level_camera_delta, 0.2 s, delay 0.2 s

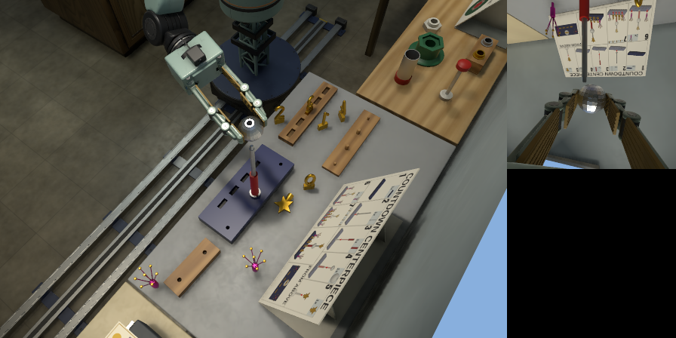R -40 746 529, 60 15 -78, 80 -14 59, 54. Base. Camera 1077, -3 87 48, 100 4 0

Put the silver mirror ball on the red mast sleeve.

R501500474487498509490 B500500500
